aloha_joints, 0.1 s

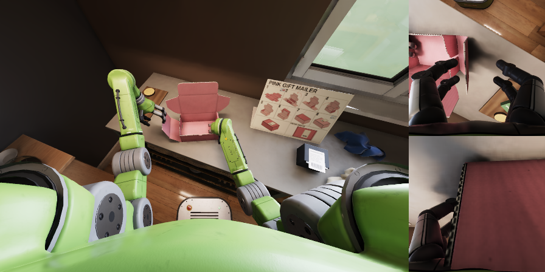R joints -17 -13 41 73 149 82 81, 575 -78 18, 54 3 -84, -6 100 0, 5, tips 19 -16 129, 18 5 126, -18 5 129, -18 -16 128. L joints 14 -1 69 47 86 -163 -20, 526 257 165, 1 -19 -98, -8 98 -19, 68, tips 18 42 144, 18 -42 144, -18 -42 144, -18 42 144. Torso joints 718. Base. Head 0 60. Camera 95 1 748, 50 0 -87, 0 -100 0
[0.236, -0.012, 1.213, 0.827, 1.493, -2.842, -0.348, 0.54, 0.018, 0.042, 0.144, 0.018, -0.042, 0.144, -0.018, -0.042, 0.144, -0.018, 0.042, 0.144, -0.300, -0.234, 0.721, 1.267, 2.594, 1.425, 1.413, 0.04, 0.019, -0.016, 0.129, 0.018, 0.005, 0.126, -0.018, 0.005, 0.129, -0.018, -0.016, 0.128, 0.718, 0.000, 0.000, 0.000, 0.002, 1.049]

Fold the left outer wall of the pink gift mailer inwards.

[0.286, 0.016, 1.164, 0.845, 1.465, -2.846, -0.409, 0.54, 0.018, 0.042, 0.144, 0.018, -0.042, 0.144, -0.018, -0.041, 0.143, -0.018, 0.042, 0.144, -0.296, -0.227, 0.695, 1.252, 2.616, 1.386, 1.432, 0.00, 0.019, -0.001, 0.121, 0.018, -0.011, 0.116, -0.018, -0.018, 0.113, -0.018, 0.004, 0.116, 0.717, 0.000, 0.000, 0.000, 0.002, 1.049]
